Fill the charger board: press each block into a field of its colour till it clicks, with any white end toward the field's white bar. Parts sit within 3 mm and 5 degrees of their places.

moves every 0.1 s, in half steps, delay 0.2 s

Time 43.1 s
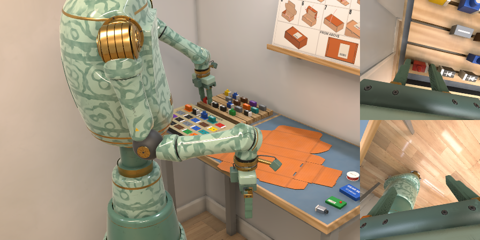C525 R536715563501600501499501400110e466670581 L514727780507600505559500420031e455626772

L500498500
L500486500
L499472498
L499456496
L501448486
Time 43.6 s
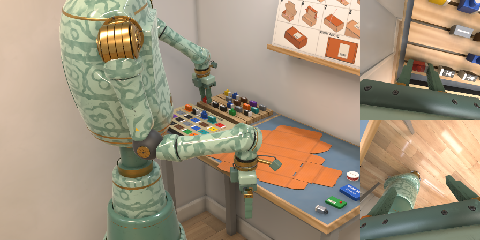C525 R536715563501600501499501400110e466670581 L514726780507600505560500420031e454625773

L507458461
L511476434
L515490411
L518496395
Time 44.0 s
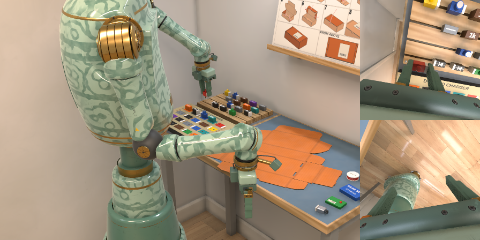C525 R536715563501600501499501400110e466670581 L515717776507600505560500420031e455615776

L522500387
L522500387
L522500387
L520500391e520576455
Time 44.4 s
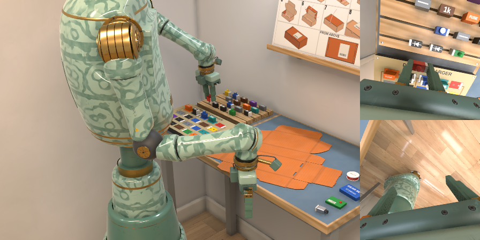C525 R536715563501600501499501400110e466670581 L519715755507600506560500420031e456624773

L519502394
L519502400
L515510423
L509522451
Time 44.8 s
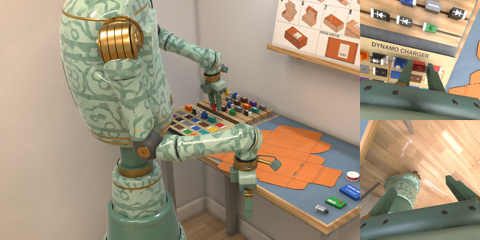C525 R536715563501600501499501400110e466670581 L524716731507600505559500420031e460639764

L504528479
L499526496
L498516501
hold
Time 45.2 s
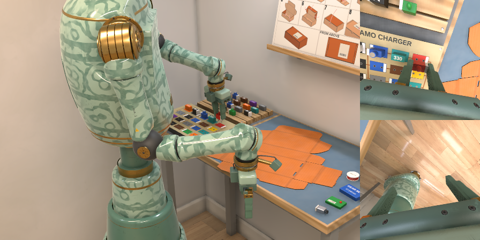C525 R536715563501600501499501400110e466670581 L526719719507600505559500419031e464648757

hold
hold
L502502499
L502506499
L502512499
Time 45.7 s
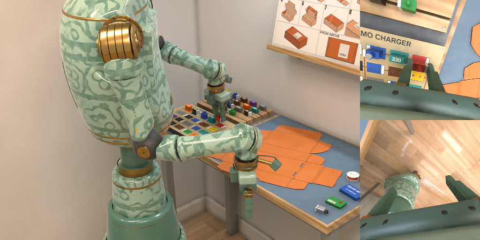C525 R536715563501600501499501400110e466670581 L526722719507600505559500419031e464648756

L500516500
L500520500
L498524501
L500524500
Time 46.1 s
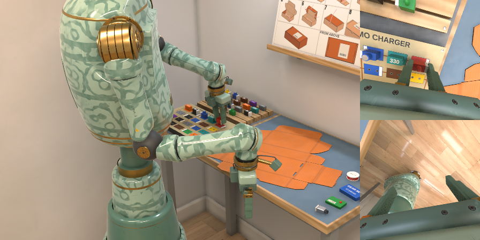C525 R536715563501600501499501400110e466670581 L527724719507600505559500419031e464649755

L498524501
L498512501
L498498501
L498494501
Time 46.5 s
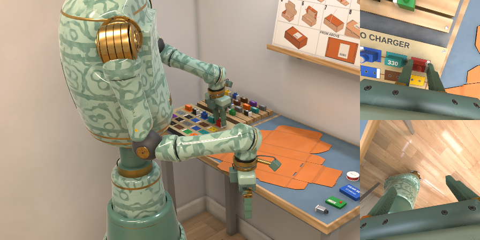C525 R535715563501600501499501400110e466670581 L527726719508600505559500419031e464650754

hold
hold
L500494500
L500494500501500502510
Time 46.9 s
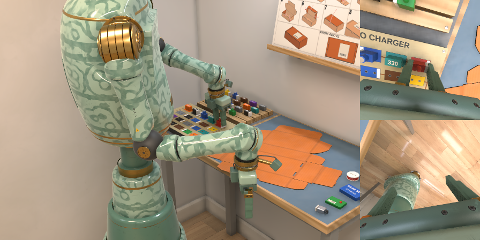C525 R536715563501600501499501400110e466670581 L527726719508600505559500419031e464650754

hold
hold
hold
L498498501
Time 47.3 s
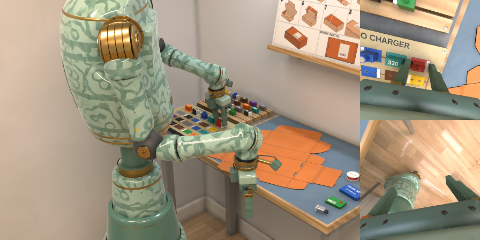C525 R536715563501600501499501400110e466670581 L527725719507600506559500419041e464650754

L497486500
L498472501
L503466513
L507468531
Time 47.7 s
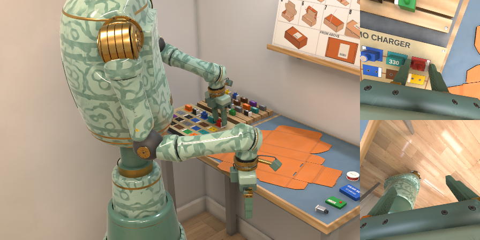C525 R536715563501600501499501400110e466670581 L526724719507600506559500419041e464650755

L512480560
L517492581
L521498596
L524498602
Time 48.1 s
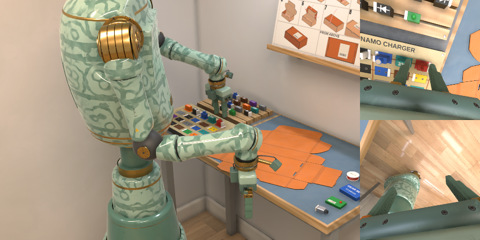C525 R536715563501600501499501400110e466670581 L528718726507600506559501419041e464645760

L523498605
L523496605
L523496605
L522498603
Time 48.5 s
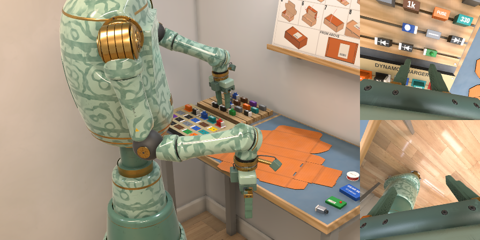C525 R536715563501600501499501400110e466670581 L533718750506600505559500419041e465636766

L521502599
L520506594
L514508568502500499500
L508508542
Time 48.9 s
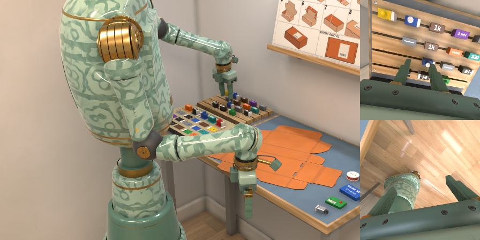C525 R536715563501600501499501400110e466670581 L537718770506600505559500419041e467634767

L504504520
hold
hold
hold
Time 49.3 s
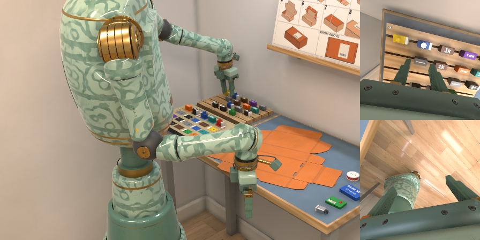C525 R536715563501600501499501400110e466670581 L539720780507600505559500419041e471635765

L502510499
L503520497
L503526497
L502526499
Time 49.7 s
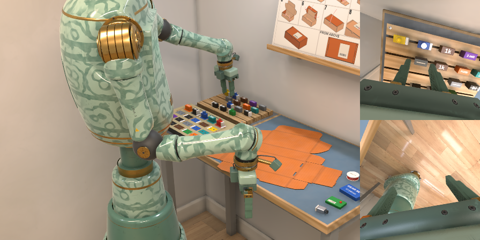C525 R536715563501600501499501400110e466670581 L540722780507600505559500419041e471637764

L497522500
L497514500
L500506500
hold
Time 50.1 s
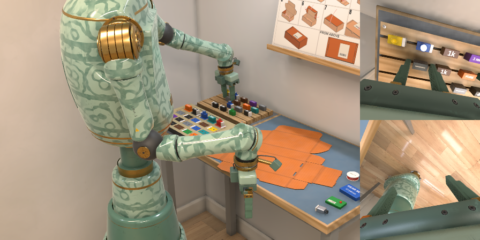C525 R536715563501600501499501400110e466670581 L540726780506600505559501419041e473639762

hold
L500500500499500498460
hold
hold
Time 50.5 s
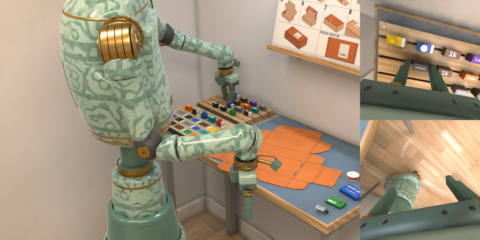C525 R536715563501600501499501400110e466670581 L540727780507600506559501419041e473640762

hold
L499496498
L499486498
L497474500
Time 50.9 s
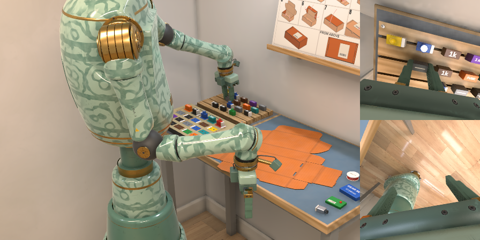C525 R536715563501600501499501400110e466670581 L540727780507600505559500419031e473640762

L496458498
L489446493
L470456486
L447474476
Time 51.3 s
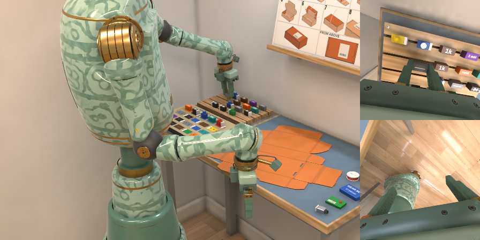C525 R536715563501600501499501400110e466670581 L539719780507600505559500419031e469635766

L425490468
L412496461e444444530
L406500458498500501500
L405502456
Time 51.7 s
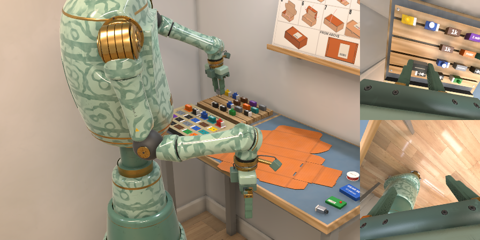C525 R536715563501600501499501400110e466670581 L527715775508600506560500420031e461627772

L408502456
L406502458
L408502459e555408514
L406504458498500504500e572422506
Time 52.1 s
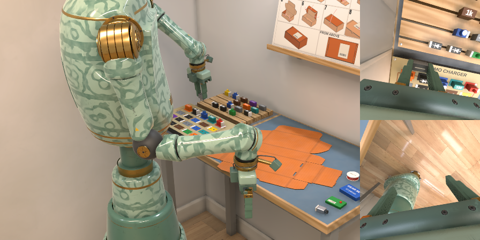C525 R536715563501600501499501400110e466670581 L507715766508600506560500420031e454611777

L416512463e533468502
L433520472e487510500
L457526486
L481526495
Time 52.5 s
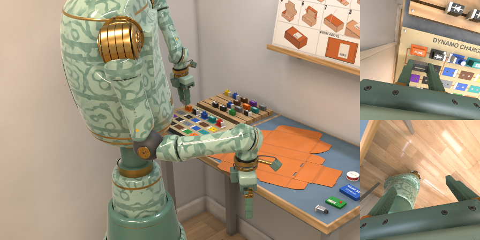C525 R536715563501600501499501400110e466670581 L489717758507600505560500420031e463597779

L494516499
hold
hold
hold
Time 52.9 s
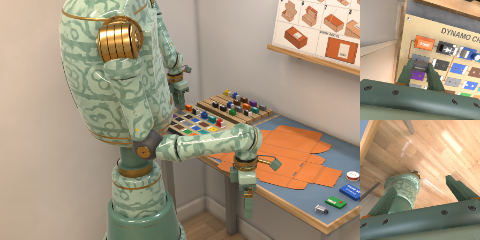C525 R536715563501600501499501400110e466670581 L485721757507600505560500420031e456603779

L500502500
L501504502499500498500
L501510502
L501514502
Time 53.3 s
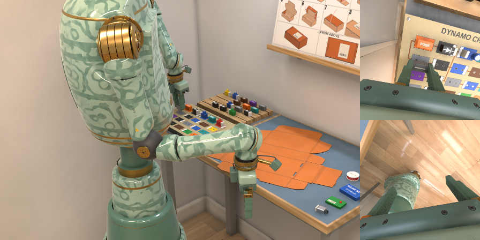C525 R536715563501600501499501400110e466670581 L485722757507600505560500420031e455604779

L501520502
L498524501
L498524501
L498522501
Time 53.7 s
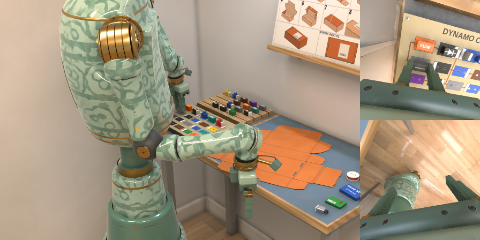C525 R536715563501600501499501400110e466670581 L485725757507600505560499420031e452608778

L498508501
L498494501
L498492501
hold
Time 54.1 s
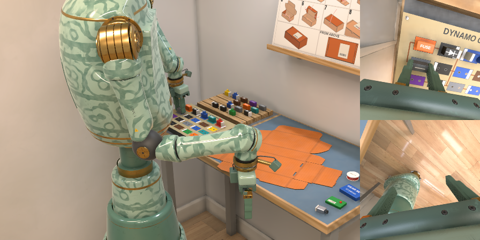C525 R536715563501600501499501400110e466670581 L485726757507600505560500420031e450609778

L500492500500500500500
hold
hold
L500492500500500500510
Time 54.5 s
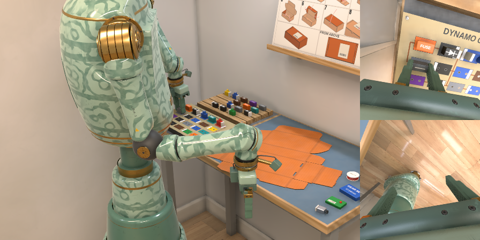C525 R536715563501600501499501400110e466670581 L485726757507600505560500420031e450610777

hold
hold
hold
L500496500
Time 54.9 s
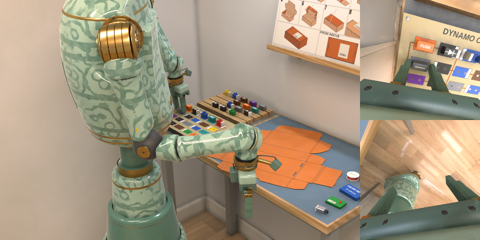C525 R536715563501600501499501400110e466670581 L485725757508600506560500420041e450609778

L501486502
L508474501
L528468506
L551468512
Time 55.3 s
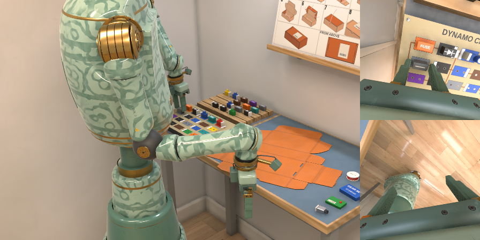C525 R536715563501600501499501400110e466670581 L485723757508600505560500420041e452607778

L572480519
L583492526
L585498526500500500500
L588498526
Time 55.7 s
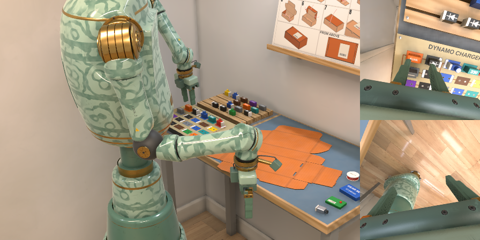C525 R536715563501600501499501400110e466670581 L498718760507600505560500420041e457603779

L586502523
L579506521
L561508515
L537506511
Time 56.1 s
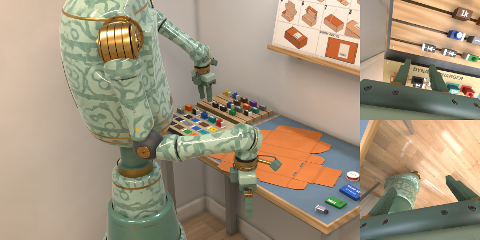C525 R536715563501600501499501400110e466670581 L518719766507600505560500420041e456622774

L518504506
hold
hold
hold
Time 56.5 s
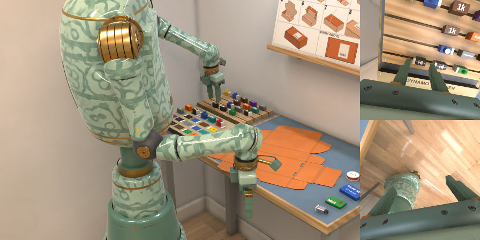C525 R536715563501600501499501400110e466670581 L523720767507600505559500420041e458627772

hold
L498508501
L500518503500502500500
L500524503
L500524503
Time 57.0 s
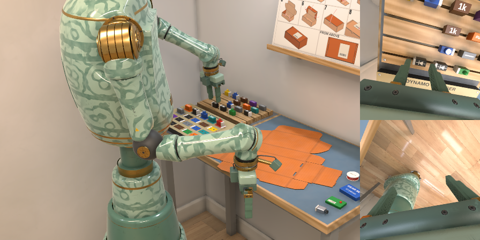C525 R536715563501600501499501400110e466670581 L523722767507600505559500419041e458629771

L500520500
L500514500
L499508498
hold
